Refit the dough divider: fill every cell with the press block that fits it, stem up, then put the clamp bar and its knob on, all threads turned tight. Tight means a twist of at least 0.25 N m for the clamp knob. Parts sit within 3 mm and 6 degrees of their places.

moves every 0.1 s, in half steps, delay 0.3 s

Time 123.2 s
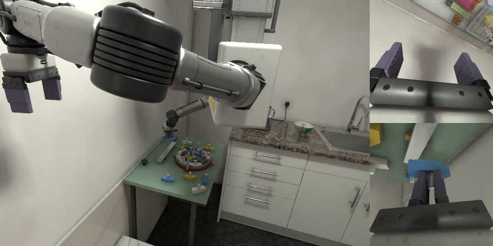C521 R483661594487593535406500466013e559580588 L419540367500600500497500400094e486506321

R565488397500540500500e541540453
R565496397499540498500e539546442
R565504397499540498500e541550433
R560516404500538500500e537550430
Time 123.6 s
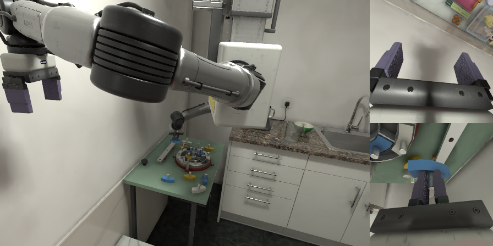C521 R496656573497593538400499494013e569585582 L419540367500600500497500400094e486506321

R551530418500532500500e531544431
R539542441500524500500e522534443
R525546462500514500500
R511538483500506500500
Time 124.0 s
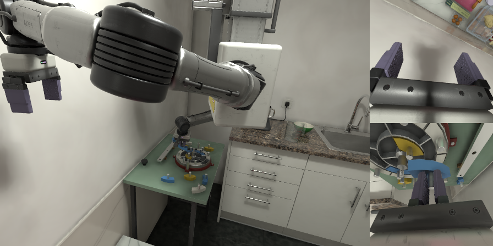C521 R509658553507593537402499521013e578595569 L420540367500600500497500400094e486506321

R503526494
R500512500
hold
hold
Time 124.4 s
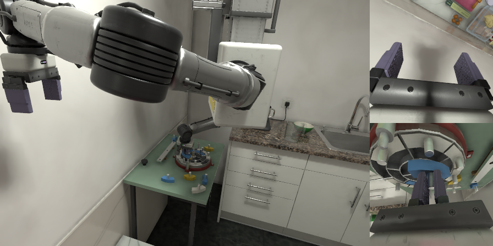C521 R513666546511593536405500530013e581601559 L420540367500600500497500400094e486506321

R500500500
R500502500
R500514500502502499500
R498526501
R497534499
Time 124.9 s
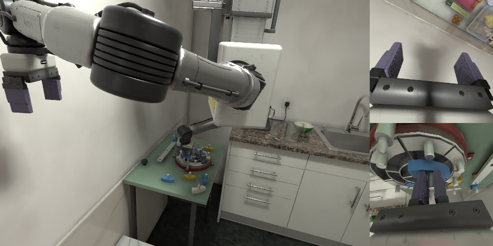C521 R513667546511593536405500530013e581601559 L419540367500600500497500400094e486506321

R498534501
R500526500
R502518499
hold
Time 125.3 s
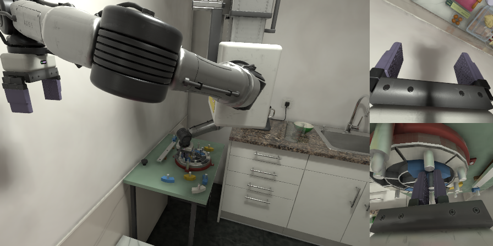C521 R513673546512592537405500531013e580603557 L419540367500600500497500400094e486506321

R500502500
hold
hold
R500500500500500500510
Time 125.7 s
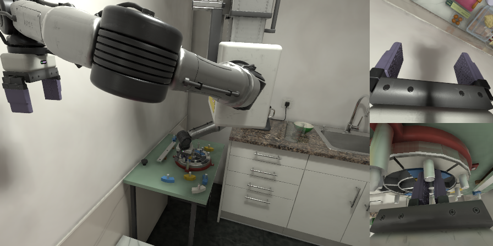C521 R513676546512592537405500531013e579604555 L419540367500600500497500400094e486506321

hold
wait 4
R500492500
R500478500e499492512
R494458489498500501500e499492512
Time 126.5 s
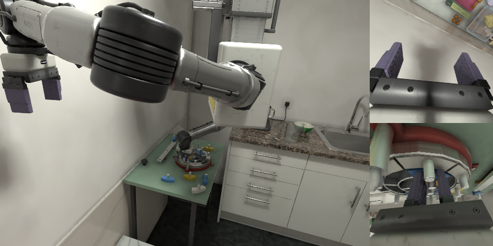C521 R513676546512592537405500531023e579604555 L419540367500600500497500400094e486506321

R485440472494500501500e498498505
R470444444488500502512e488514486
R454464414480500506500e472532465
R443486390475500509500e462544446
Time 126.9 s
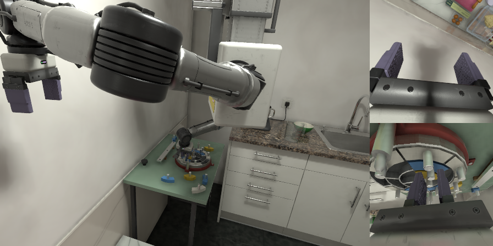C521 R512670545511593536405500531023e580603557 L419540367500600500497500400094e486506321

R439500383472498508500e456546435
R441510386474498507500e455542433
R443516394476498506500e457536437
R452516410479500507500e463528445
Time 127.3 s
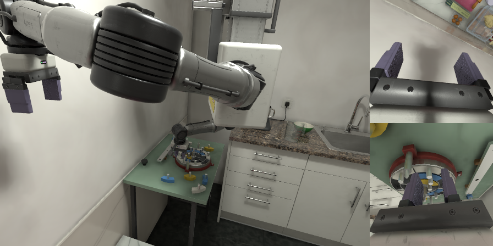C521 R503663526507597522405500531035e575608551 L419540367500600500497500400094e486506321

R463512427483500507500e472520456
R474510448487500505500
R482508467490500503500
R491504482
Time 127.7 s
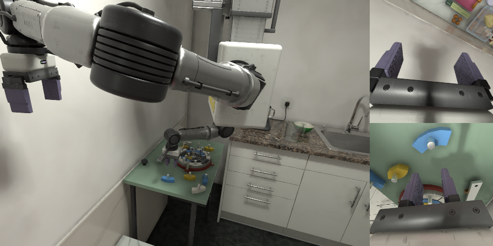C521 R492666507503600507405500530035e566616537 L419540367500600500497500400094e486506321

R496500493
hold
hold
R500520500
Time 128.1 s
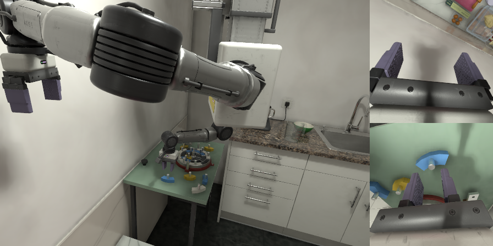C521 R488667499500600500405500530035e563618532 L419540367500600500497500400094e486506321

R500540500
R500554500
R500556500500500500465
R500546500
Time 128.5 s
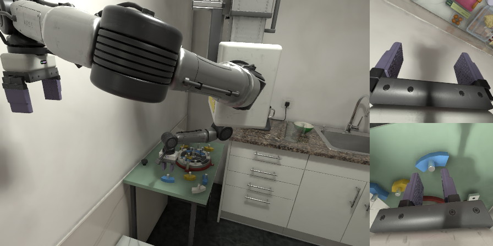C521 R488669499500600500405500530035e562618532 L419540367500600500497500400094e486506321

R502528499
R500512500
R501504502
hold
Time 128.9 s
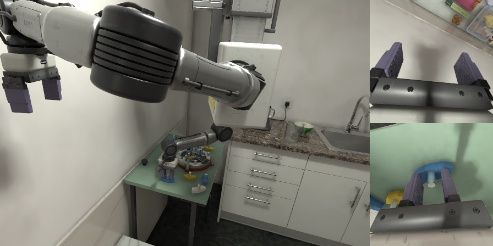C521 R488680499500600500405500530035e562619530 L419540367500600500497500400094e486506321

hold
hold
hold
R500482500e499498512
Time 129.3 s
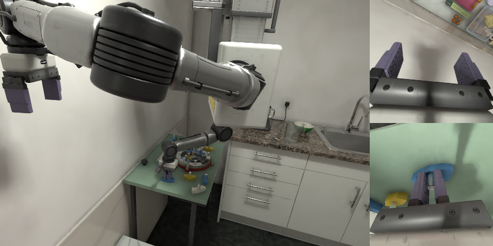C521 R488681499500600500405500530013e562619530 L419540367500600500497500400094e486506321

R505460504500498500500
R520432521500494500500
R541414539500490500500
R560412561500484500500
